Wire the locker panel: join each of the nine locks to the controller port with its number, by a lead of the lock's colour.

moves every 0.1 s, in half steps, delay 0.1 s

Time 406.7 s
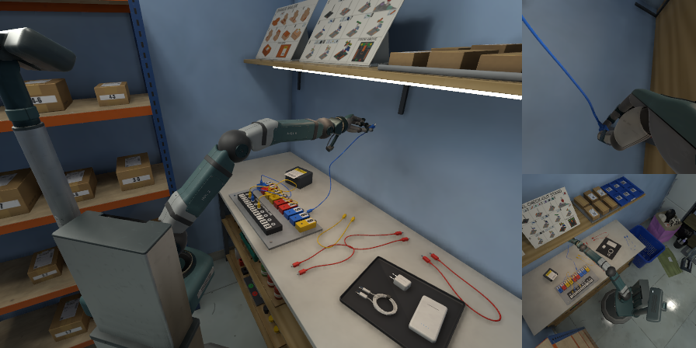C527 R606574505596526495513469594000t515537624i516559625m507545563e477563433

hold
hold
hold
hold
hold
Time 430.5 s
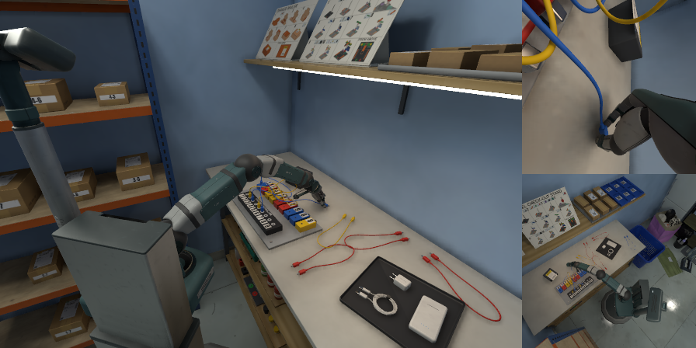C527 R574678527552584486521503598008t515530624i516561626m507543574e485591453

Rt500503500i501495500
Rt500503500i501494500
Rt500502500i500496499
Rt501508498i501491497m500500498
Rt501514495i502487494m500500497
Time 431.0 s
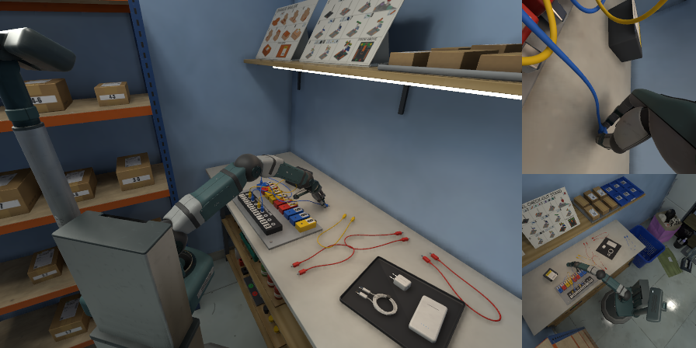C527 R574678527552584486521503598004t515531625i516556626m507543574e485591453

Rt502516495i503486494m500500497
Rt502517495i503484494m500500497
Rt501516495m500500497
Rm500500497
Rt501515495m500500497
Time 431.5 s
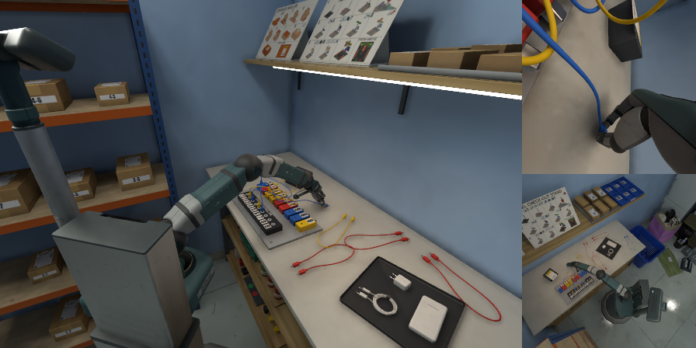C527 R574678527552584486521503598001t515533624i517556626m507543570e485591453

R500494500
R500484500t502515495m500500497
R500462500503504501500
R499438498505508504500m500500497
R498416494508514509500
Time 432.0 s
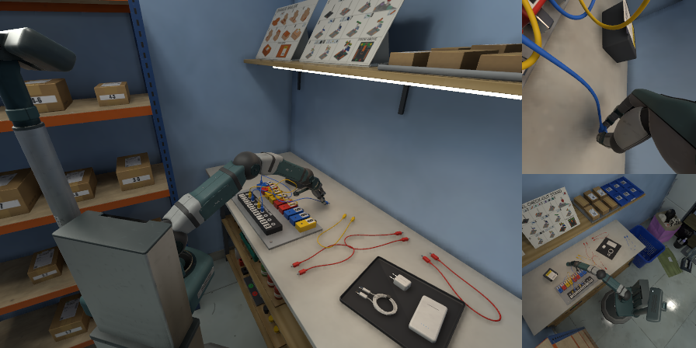C527 R574672527551585487522502597001t515533624i517556626m507543565e484588453

R499402491513520513500
R501394490516522514500m500501499
R503392489516524514500
R499392487517524515500
R491392486518524514500
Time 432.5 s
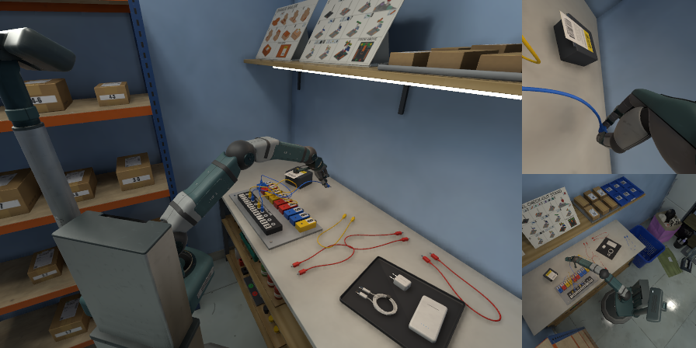C527 R573648525539591489539494592001t515533624i517556626m507544563e480576447

R483394485520524513500
R471398480521522511500
R459404476523520507500
R448408474527518505500
R438416473527516505500
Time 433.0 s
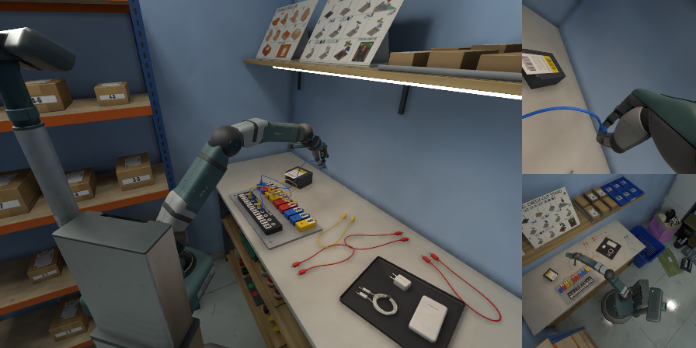C527 R565617520528596503560480578002t515533624i517556626m507544563e471561439

R432422472525514503500
R429424469527514502500t503515495m500501500
R428426468528514504500
R432436467529514508500
R438456468528516511500
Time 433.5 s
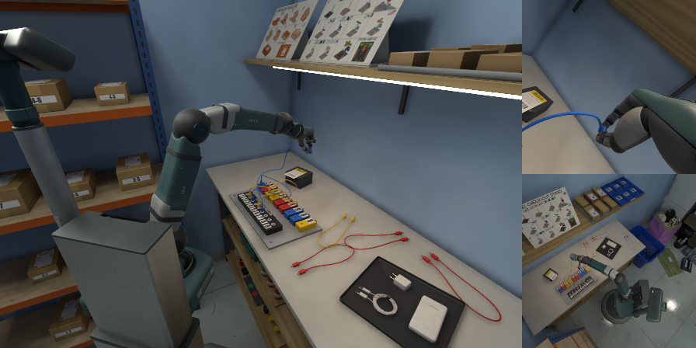C527 R546596512527593525570463561002t516533624i517556626m507545563e451545423

R449486468526516515500
R465518467520518520500
R481548470516520525500
R494570471514520526500
R499580472512522526500
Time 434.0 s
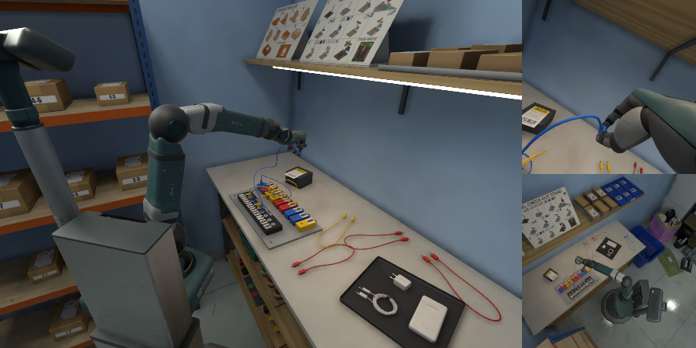C527 R536597505518590540584465542002t516533624i517556626m507545563e439540413

R500582474510522527500
R499582472510522527500
R501582471512522526500
R501582471510524524500
R499582472510524524500
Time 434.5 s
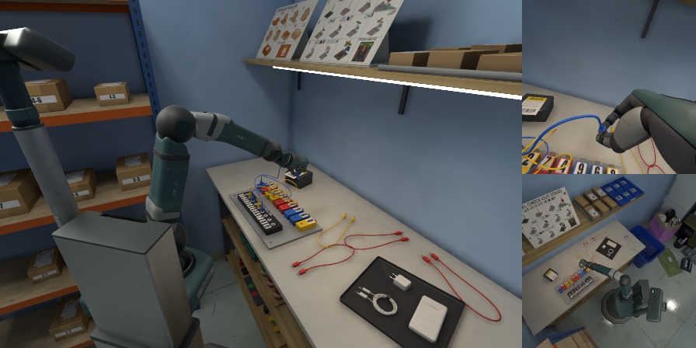C527 R535621497504587549597486517002t516533624i517556626m507545563e443541415

R500580474509522522500
R501580476508522521500
R499580479507518519500
R500574486507516515500
R501558490505512511500
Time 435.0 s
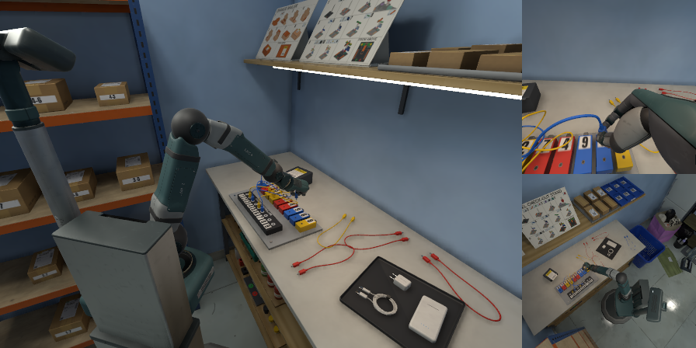C527 R534643492497583556600505497002t516533624i517556626m507545563e451544419

R500540493502506506500
R500524496499502503500
R501510497501502502500
hold
R500498500
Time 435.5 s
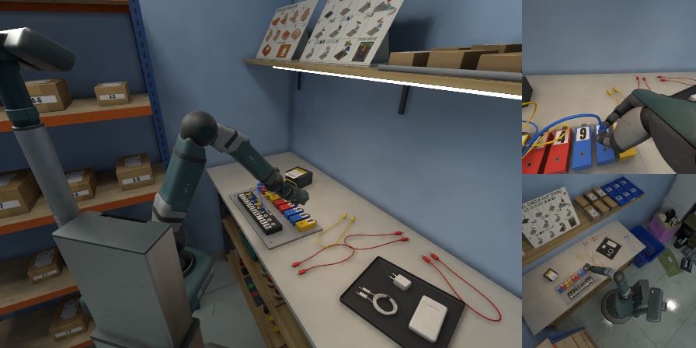C527 R534651491496582557599510492002t516533624i517556626m507545563e455546422

hold
hold
R500504500497498499500
R501510502496496498500t503514496
R501516502493492497500
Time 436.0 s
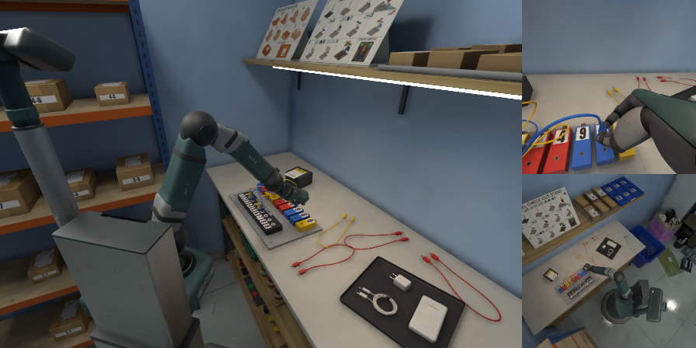C527 R534652491496582557599509493002t516533624i517556626m507545563e456546422

R499522503491490496500
R498530501493492497500
R500534500496496498500i501485494
R500528500497498499500
R500520500
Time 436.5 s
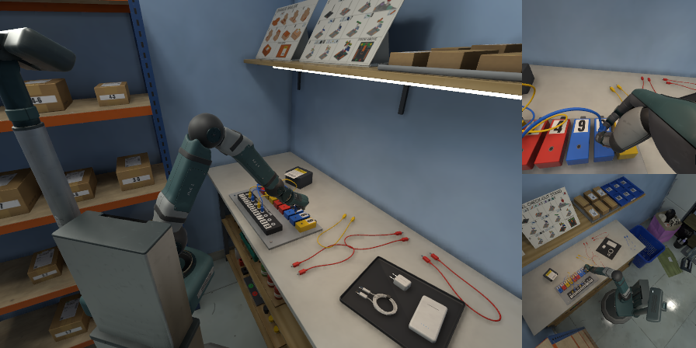C527 R534658491495585552600507499002t517533624i516555626m507545563e459549425

R500510500
hold
hold
hold
R503506501t501516494i503484493
R504510502t501517494i503483493
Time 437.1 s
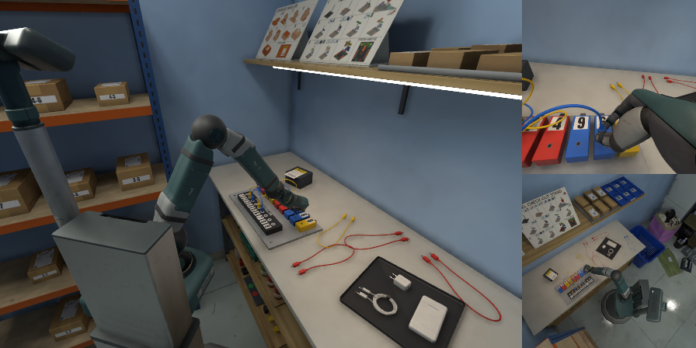C527 R534661491495586551600507499002t517533624i516555626m507545563e461550427

R504510502
R502508499
R501508497
R499508498
R499508498
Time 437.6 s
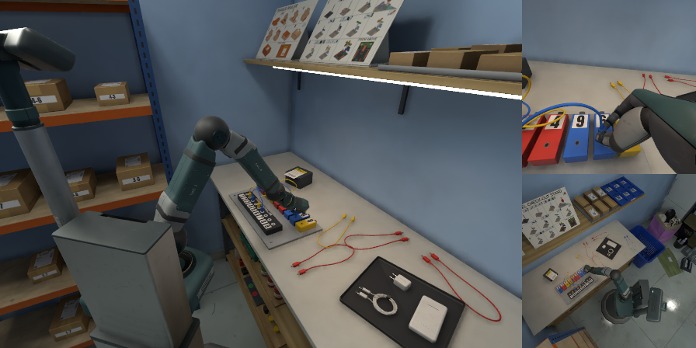C527 R535664491495586551600507499002t517533624i516555626m507545563e463551428

R498508497502502499500
R497508492515510493500t500516495
R494510487529518489500
R493510485536520487500
R493510485535518488500
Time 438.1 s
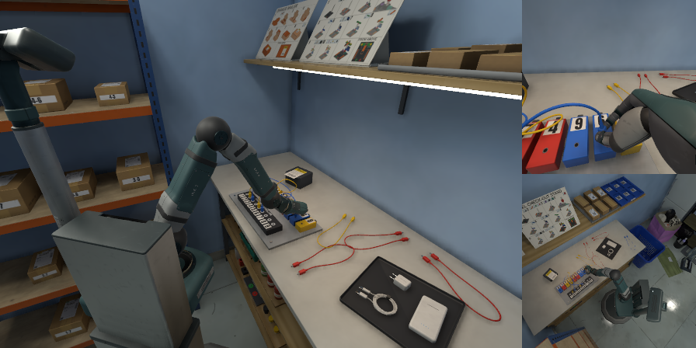C527 R534665489504577563600501491002t518533624i516555626m507545563e464552428

R497508488522512493500
R501506490
R498506494502502499500
R497504495t497516495
R494504499
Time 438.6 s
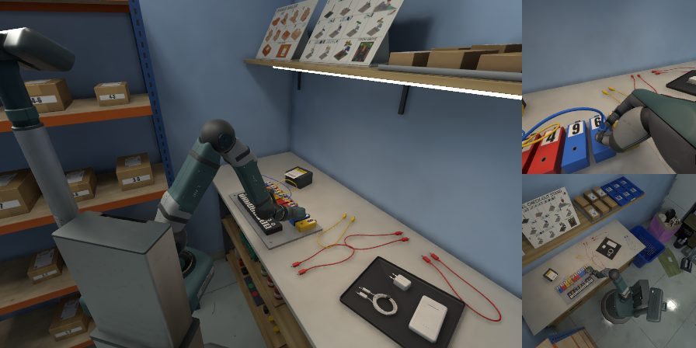C527 R534665487513567573599498484002t518533624i516555626m507545563e467554429

R495504503498498501500
R499504506
R504506507
hold
hold
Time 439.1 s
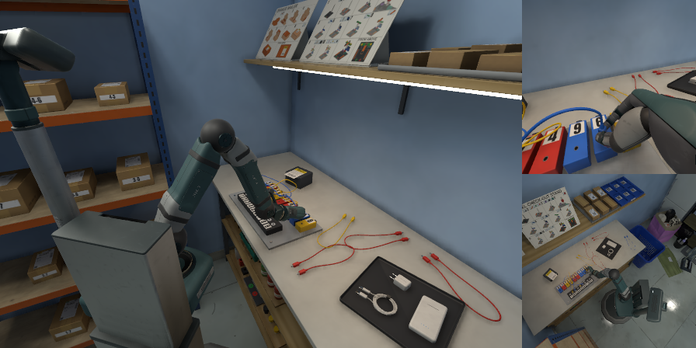C527 R534665488512567573599498485002t517533624i516555626m507545563e466554430

hold
Rt499524491i505475488
R499506503t499527489i505473486
Rt500528488i506472485
hold
R500508500500500500500t499527489
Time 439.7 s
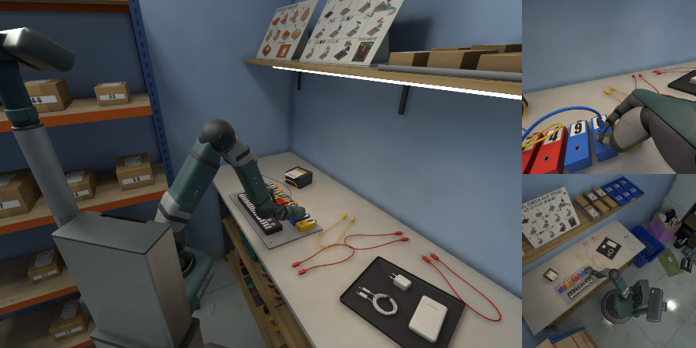C527 R533665488512567573599499485002t517533624i517555625m507545563e466554430

R498512501
R498514501
R498516501
R498518501
R498518501
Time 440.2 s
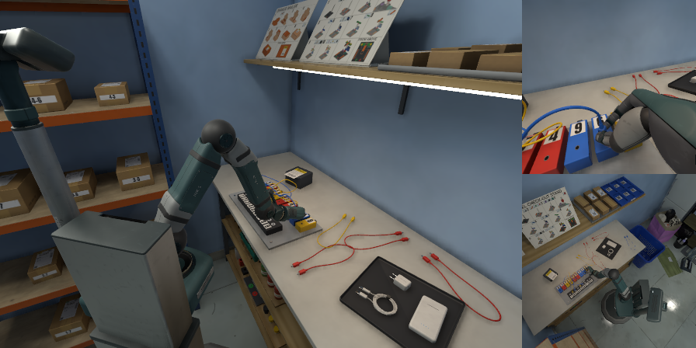C527 R533666489513567573599498485002t517533624i516555625m507545563e467554430

R500516500
R498518501
hold
Rt502528488i506472486
hold
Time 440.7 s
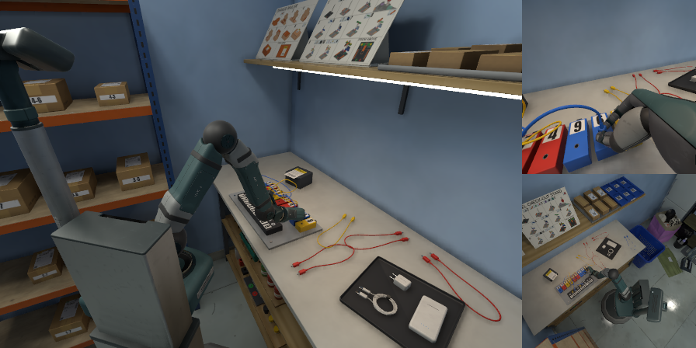C527 R533667489513567573599498485001t517533624i516555625m507545563e468555431

hold
R500508500t500514495i503485494
R500502500t499500500i500499500
R500500500t500497500i500502500
R500498500t500496500i499503499
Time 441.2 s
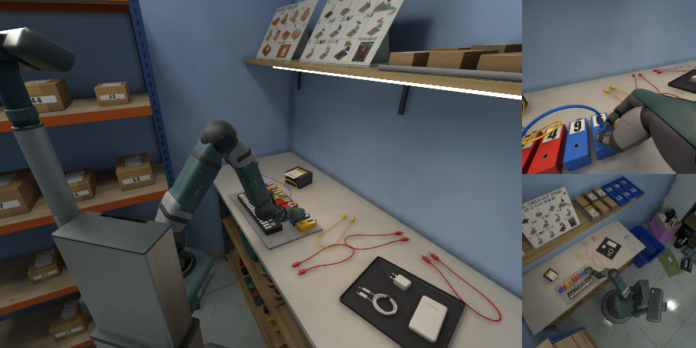C527 R533667488512567573599498485003t517533624i517556626m507545563e467555430

Rt499493500i499509499m500500502
R500498500i499510499m500498506
R500492496t498498500i499507500m500499504
R498482489500502500500t499501500m499499507
R497466483t499502500
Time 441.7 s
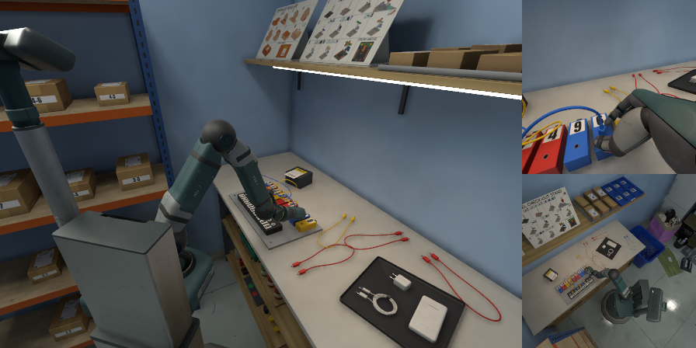C527 R533666488512568573599498485014t516526624i515566625m507544568e467554430

R495448477500504500500i500499500m500500505
R496432474500504500500
R497422476500504500500m500500502
R496424479
R498434485500502500500
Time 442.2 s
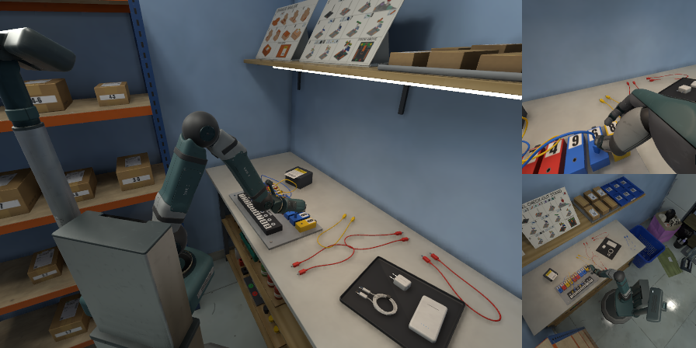C527 R532651482515567572598499482012t515528624i515566625m507544573e455545420

R499452491
R498470494
R501486497
R500496500500500500500
hold
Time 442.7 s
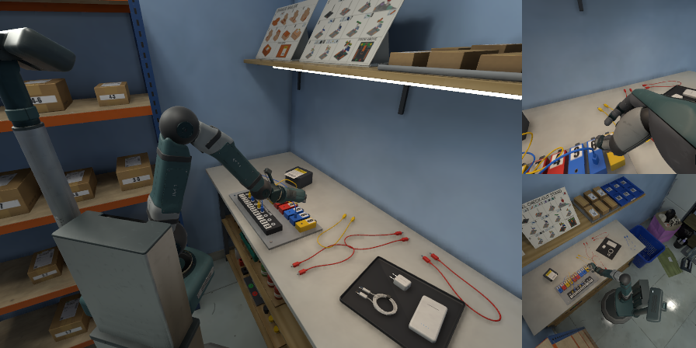C527 R532639480516567572598498480012t515528624i515566625m506543574e445541413

hold
R511502503t500497500i500503500
R526504507500502500500
R549506514501504502500
R568508518501506502500
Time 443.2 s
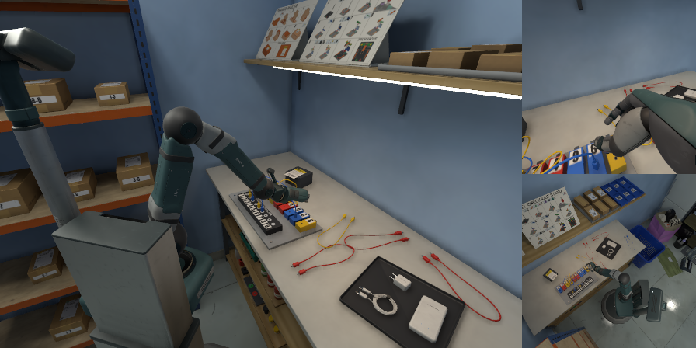C527 R536640481516567572598499479015t515525624i515568625m506543574e447542415

R586510524500506500500
R598512528502506499500
R602512530502506499500
R602512528502506499500
R604510527502506499500
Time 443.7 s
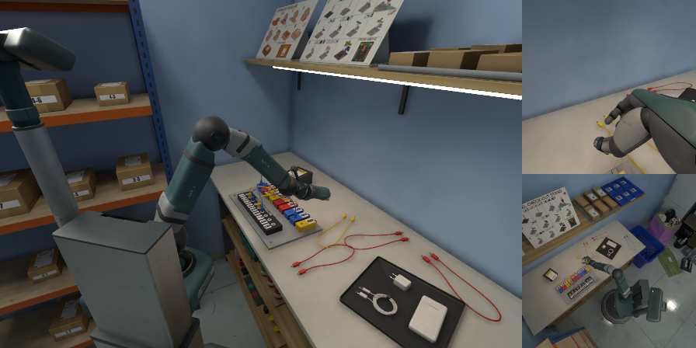C527 R558642488519567572597500475016t515525624i515569625m506543574e463550423

R604512527503506501500
R604514527503506501500
R601516526
R592528522502504499500
R578542519502504499500
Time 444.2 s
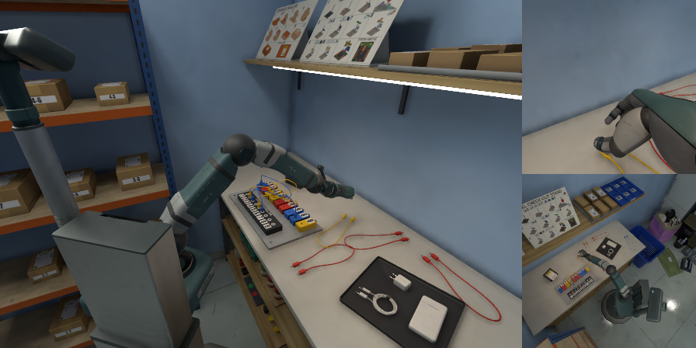C527 R588647497522566572596501470016t515525624i515569625m506543574e481565430

R561556514
R544564510502502499500
R529566505
R517562501
R509548499
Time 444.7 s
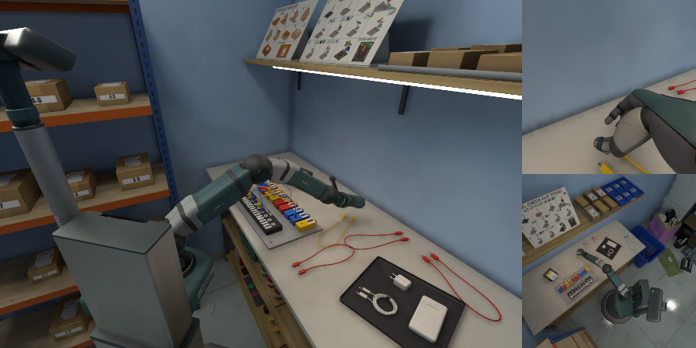C527 R601663501523566572595501469016t515525624i515569625m506543574e493583435

R504532500
R502516499
hold
hold
hold
R493504500
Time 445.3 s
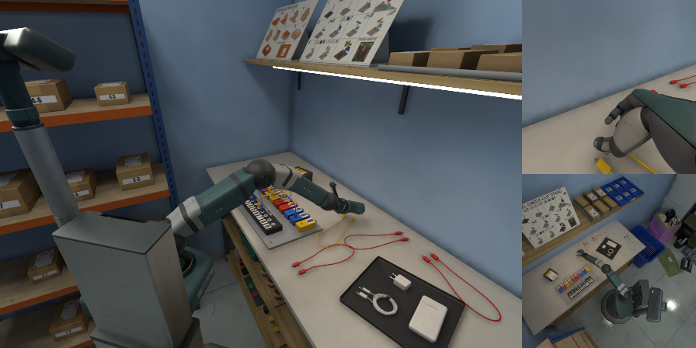C527 R602669500523565572595501468016t515525624i515569625m506543574e495589436

R481510500
R463516502500498500500
R451522505500496500500
R457528503
R473530503500498500500
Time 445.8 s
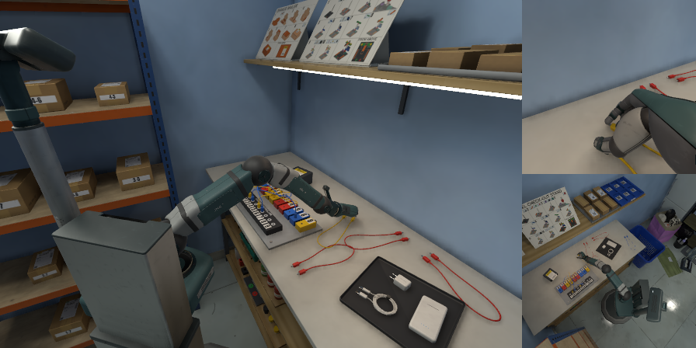C527 R593673501522565573595501470016t515525624i515569625m506543574e494586437

R488528503
R497524502
hold
R500504500
hold
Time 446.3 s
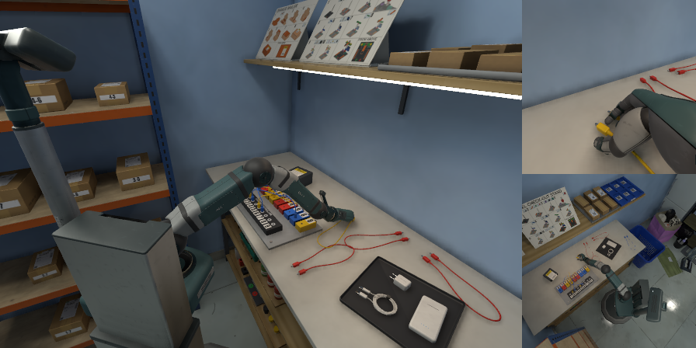C527 R591679501521565573596501471016t515525624i515569625m506543574e494588438

hold
Rt500505500i500496500
hold
Rt500505500i500496500
Rt500504500i500496500
Rt500503500i500496500
Rt500503500i500496500
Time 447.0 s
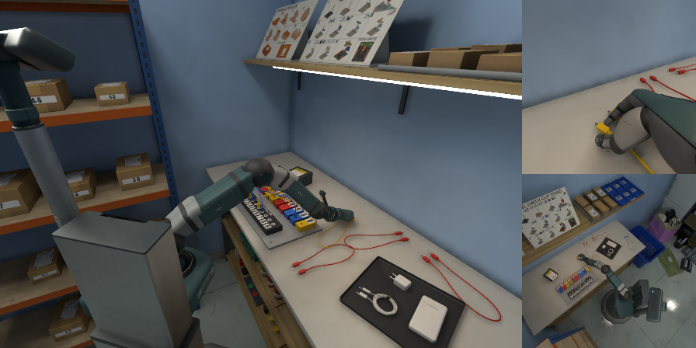C527 R591679501521565573596501471009t516530624i516565625m506543574e494588438

Rt499504500i500496500
Ri500496500
Rt500504500i501495500
Rt501504498i501495498
Rt501510496i502490496m500500497
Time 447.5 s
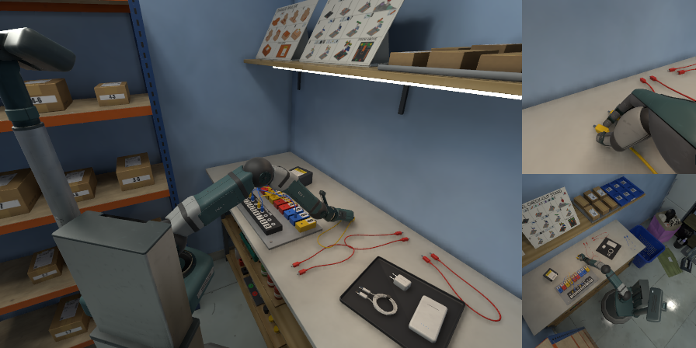C527 R591679501521565573596501471003t515534625i516560626m506543574e494588438

Rt501515494i502486494
Rm500500497
R502500499t502513496m500500497
Rm500500497
R502500499m500500497
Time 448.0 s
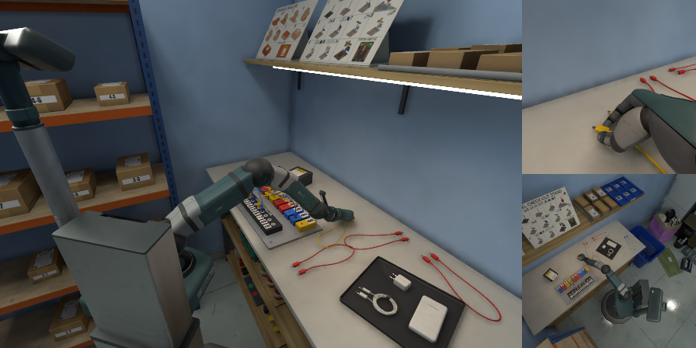C527 R591679501521565573596501471000t515536623i516559625m506544571e494588438

hold
Rm500500497
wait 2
R500494500m500500497
R499486498
R495474496
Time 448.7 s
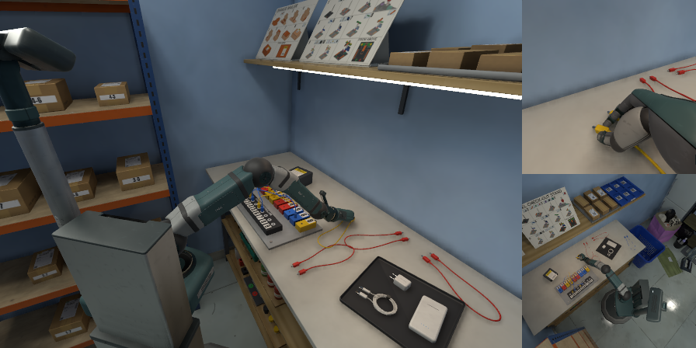C527 R592678501521565573596501471001t515536623i516559625m506544565e494588438

R492464491m500501499
R489452486500502500500
R484442479502502499500
R480432468501502497500
R474424459501504497500
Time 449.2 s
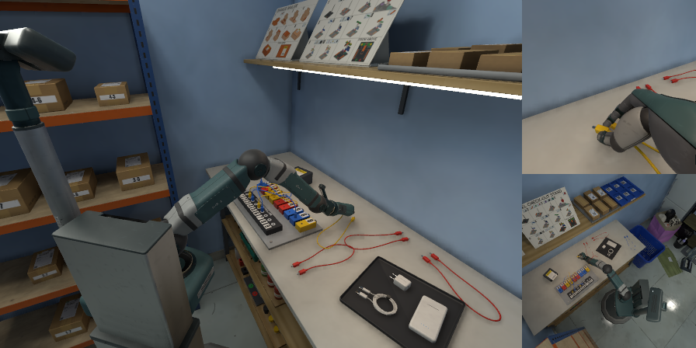C527 R589667498523565573595501470001t515536623i516559625m507545563e490578435

R469420451502506496500
R465418441502506496500
R466418439501506494500
R466418439501506494500
R466418439502508496500
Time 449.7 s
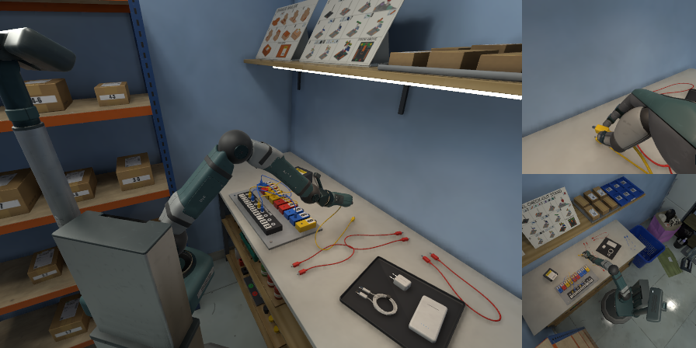C527 R581645483529562573594497465001t515536623i516559625m507545563e477559425

R464418440502508496500
R464418440503508493500
R464416442503506493500
R465412449503506493500
R464410454502506492500
